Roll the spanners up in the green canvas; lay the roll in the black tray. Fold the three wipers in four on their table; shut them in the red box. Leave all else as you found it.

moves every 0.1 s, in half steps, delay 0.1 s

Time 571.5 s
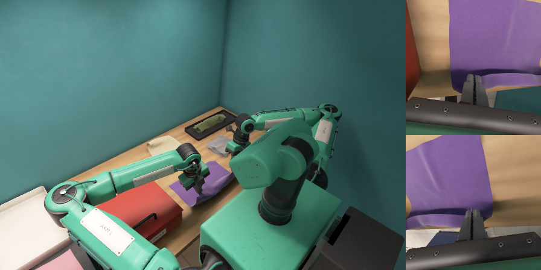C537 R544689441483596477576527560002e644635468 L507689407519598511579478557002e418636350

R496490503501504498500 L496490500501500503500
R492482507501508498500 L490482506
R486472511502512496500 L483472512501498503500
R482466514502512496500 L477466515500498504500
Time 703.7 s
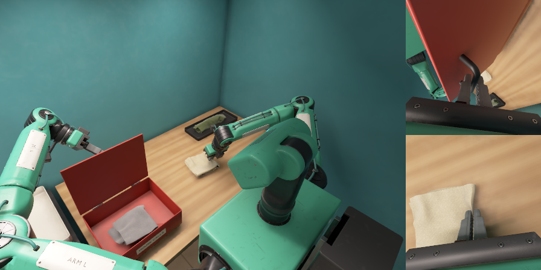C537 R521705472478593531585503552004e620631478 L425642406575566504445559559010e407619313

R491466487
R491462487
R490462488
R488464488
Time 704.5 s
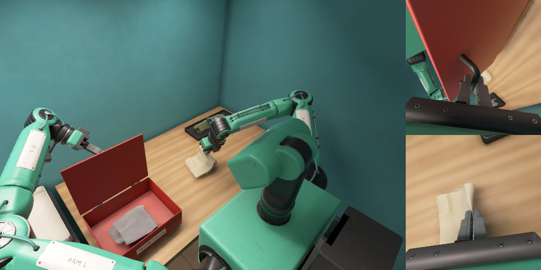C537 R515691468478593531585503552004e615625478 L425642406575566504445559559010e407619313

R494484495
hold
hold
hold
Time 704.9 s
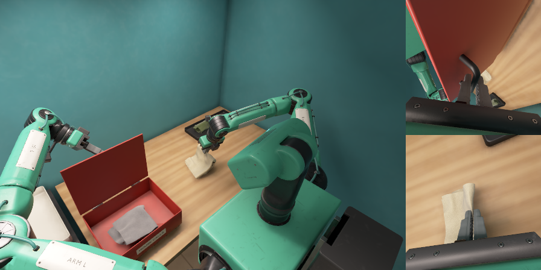C537 R514690468478593531585503552004e613623478 L425642405575566504445559559010e407619313

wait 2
R497490492
R491480487
R483470480
R478464476
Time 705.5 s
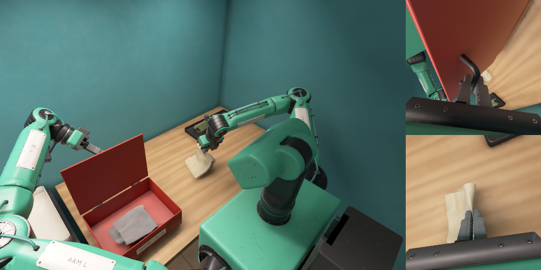C537 R512686465478593531585503552004e611621479 L425642405575566504445559559010e407619313

R478460476
R480456477499500502500
R484456479496498503500
R486456480496494503500
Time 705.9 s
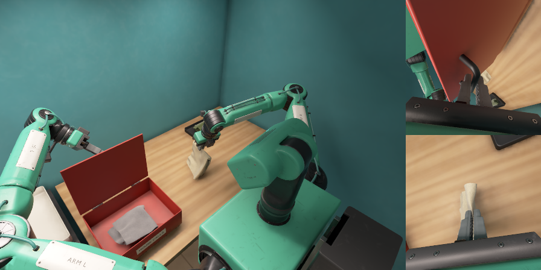C537 R507678461477593530585504553004e606617478 L425642406575566504445559559010e407619313

R486454480497490505500e494480495
R488452479496488507500
R491452478495488506500
R492452480496490505500
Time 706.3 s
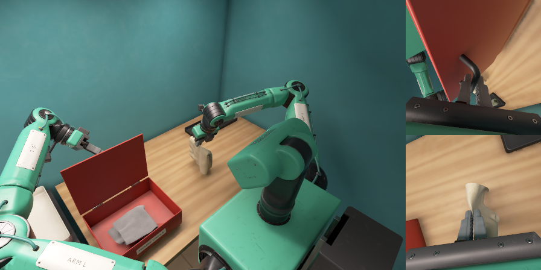C537 R504668457471592525580509559004e606613477 L425642405575566504445559559010e407619313

R494454481496490505500
R497460483496492505500
R501470489498494504500
R502478492499496502500
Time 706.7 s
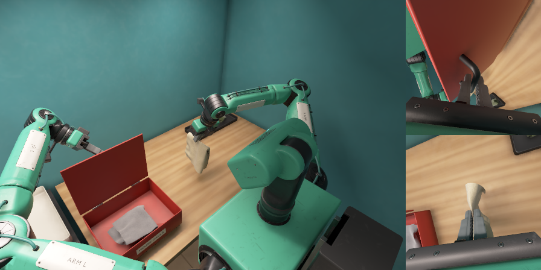C537 R503660454467592521576513563004e607612476 L425642405575566504445559559010e407619313

R502488496499498502500
R502494496
hold
hold
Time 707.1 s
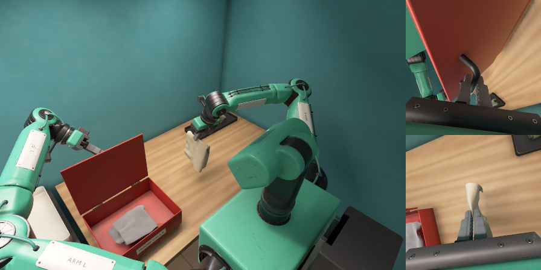C537 R502658453466592520576514564004e607611476 L425642405575566504445559559010e407619313

hold
hold
hold
hold
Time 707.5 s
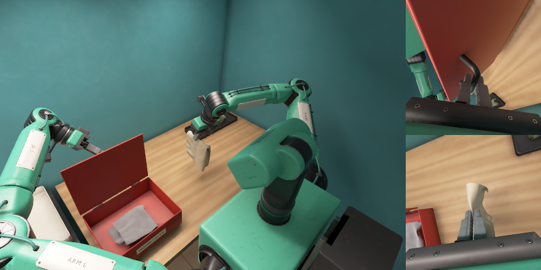C537 R502658453466592520576514564004e607611476 L425642405575566504445559559010e407619313

R503498499
hold
hold
hold
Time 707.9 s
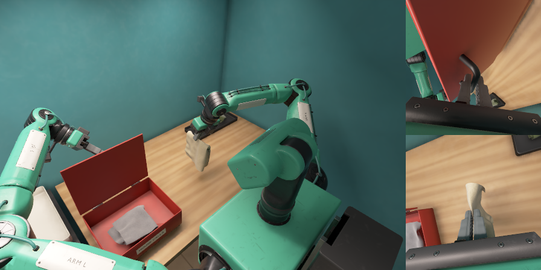C537 R502658453466592520576514564004e607611476 L425642405575566504445559559010e407619313

hold
hold
hold
hold
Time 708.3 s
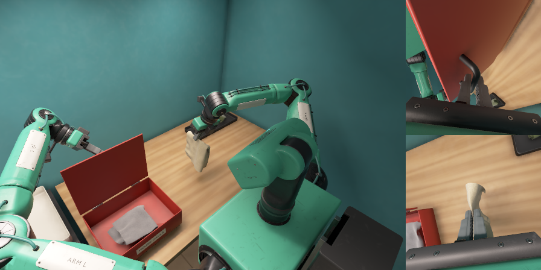C537 R502658453466592520576514564004e607611476 L425642405575566504445559559010e407619313

hold
hold
hold
hold
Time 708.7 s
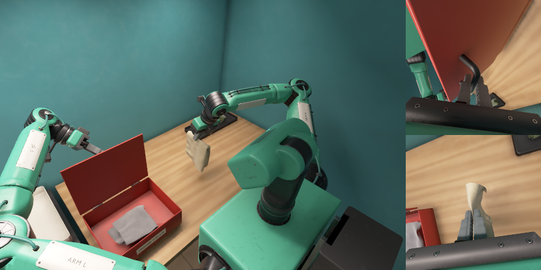C537 R503658453466592520576514564004e607611476 L425642405575566504445559559010e407619313

hold
hold
hold
hold
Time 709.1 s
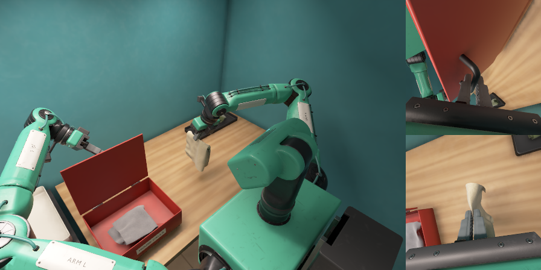C537 R503658453466592520576514564004e607611476 L425642405575566504445559559010e407619313

hold
hold
hold
R499488488499498502500
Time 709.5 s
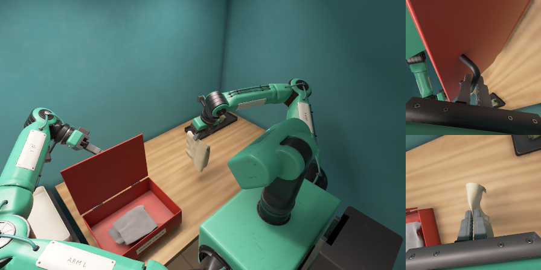C537 R502658453466592520576514564004e607611476 L425642405575566504445559559010e407619313

R494476477e487482496
R486462464498496504500e478472491
R480454455496496503500
R478452449496496505500
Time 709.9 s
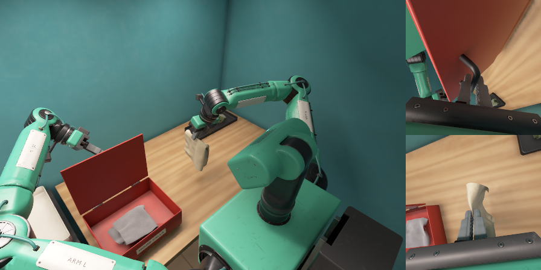C537 R499652447464592518574516565004e603606475 L425642405575566504445559559010e407619313

R477456446497496505500
R476464448497496505500
R474470449498496504500
R473478447496496503500
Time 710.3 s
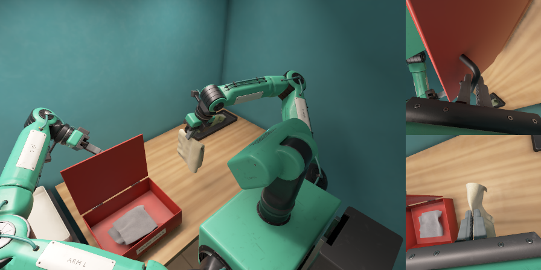C537 R493644436461591515572519567004e595601473 L425642405575566504445559559010e407619313

R473484447496498503500e455476487
R471488446e451474482
R470488443498500504500e446476482
R466490441e444478482
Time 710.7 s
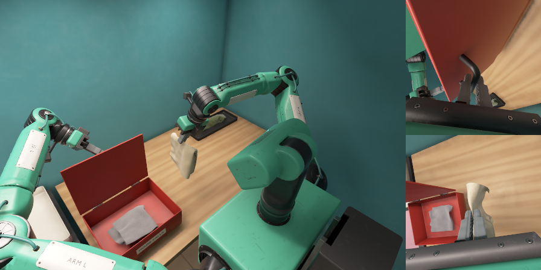C537 R486641424460591514571521567004e585595469 L425642405575566504445559559010e407619313

R466490443498498504500
R463492444
R462494446498500504500
R461496448
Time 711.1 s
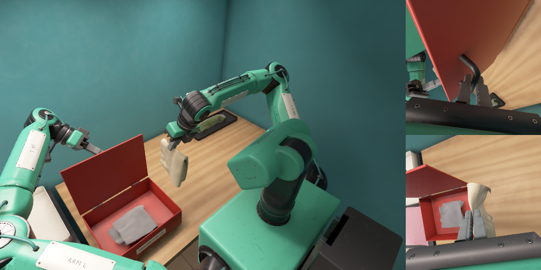C537 R478640413459590513571523567004e572590464 L425642405575566504445559559010e407619313

R459498451e443486472
R457500452e443488472
R459502453498498504500e443494472
R458504450e444498473
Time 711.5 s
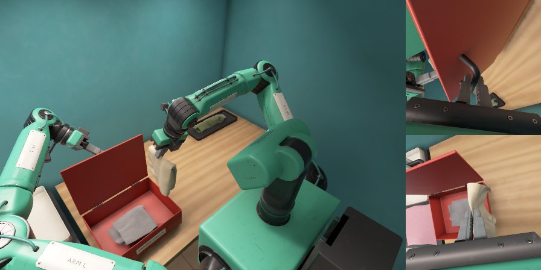C537 R468640403458590512570524567004e560587458 L425642405575566504445559559010e407619313

R457508452496500503500e443500470
R457510452
R459510456
R459512456
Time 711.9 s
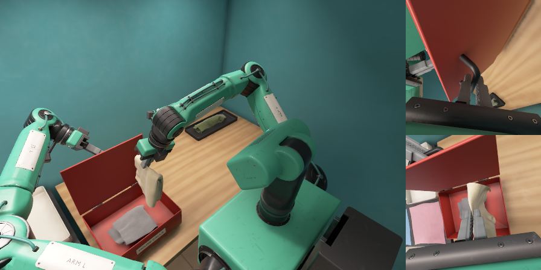C537 R457643393457590511570526566004e548587451 L425642405575566504445559559010e407619313

R459514456498500504500
R461516456
R461518456e452508465
R462522459e453508464
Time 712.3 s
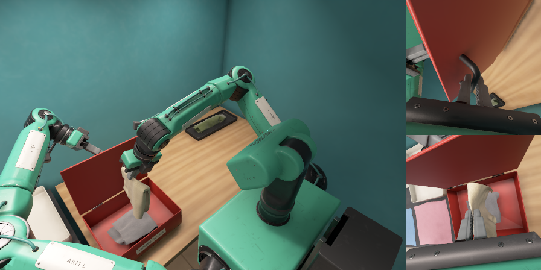C537 R448647383456589510570527566004e537588443 L425642405575566504445559559010e407619313

R464524460e454514466
R466530461e455520469
R467536464e456522467
R469534467
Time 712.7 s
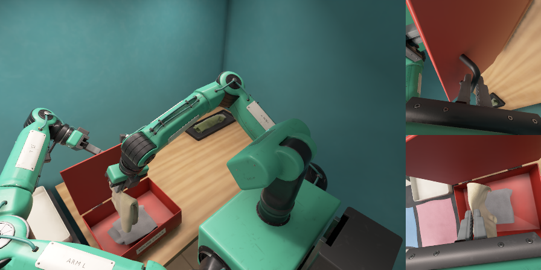C537 R439654375456589510570527566004e527591435 L425642405575566504445559559010e407619313

R476528472
R484522479
R489516486
R497508492
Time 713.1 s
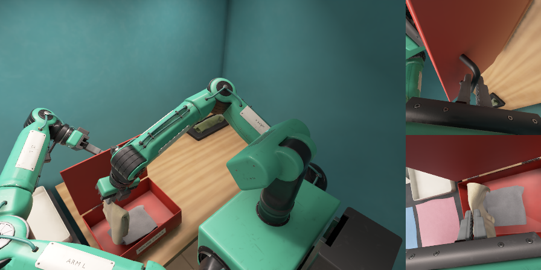C537 R434660370456589510570527566004e521594431 L425642405575566504445559559010e407619313

hold
hold
hold
hold
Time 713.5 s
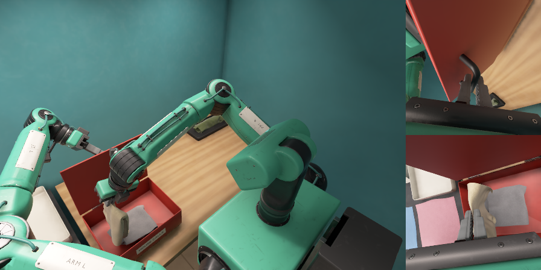C537 R434660370456589510570527566004e521594431 L425642405575566504445559559010e407619313

hold
R504496500
R506496501
hold
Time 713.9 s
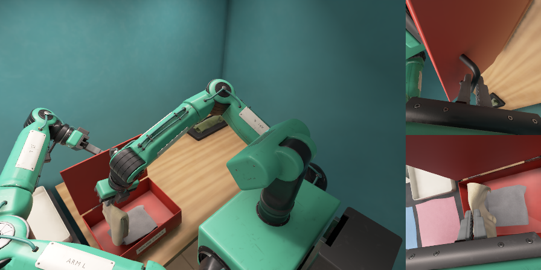C537 R434660370456589510570527566004e521594431 L425642405575566504445559559010e407619313

hold
hold
hold
hold
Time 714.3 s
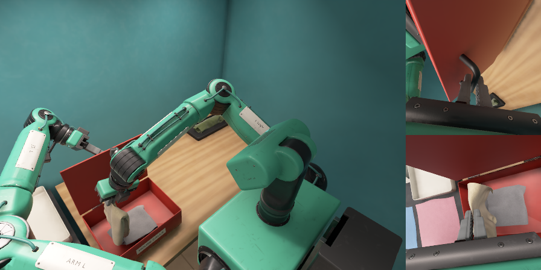C537 R434660370456589510570527566004e521594431 L425642405575566504445559559010e407619313

hold
hold
hold
hold
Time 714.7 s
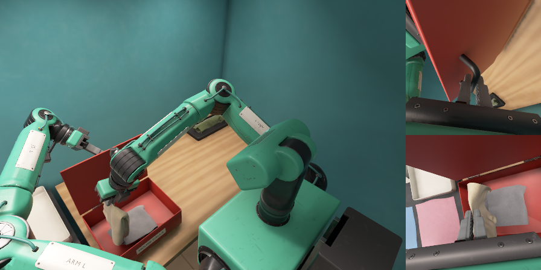C537 R434660370456589510570527566004e521594431 L425642405575566504445559559010e407619313

hold
hold
hold
hold
hold
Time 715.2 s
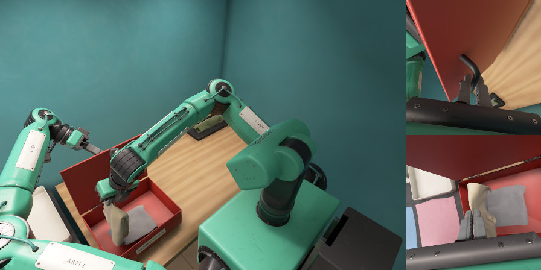C537 R434660370456589510570527566004e521594431 L425642405575566504445559559010e407619313

R503506499
R504514500
R504524500
R505530503503500499500
R507532504e490510497
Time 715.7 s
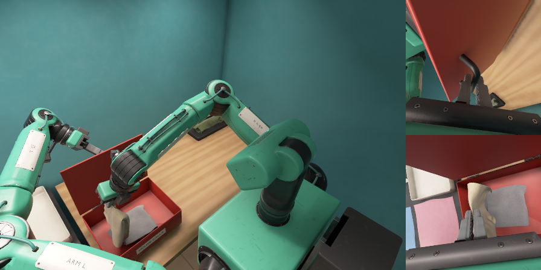C537 R434664370456589510570527566004e520596431 L425642405575566504445559559010e407619313

R511532505501500498500e493510501
R516530508501498498500
R518530513
R519526516503500499500
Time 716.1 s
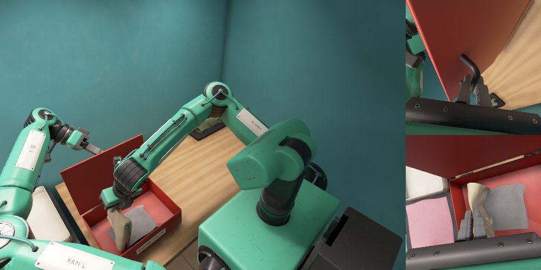C537 R436671372458590511570525567004e520598433 L425642405575566504445559559010e407619313

R521524517
R522524518502500496500
R524524519502500496500
R524522519504500497500
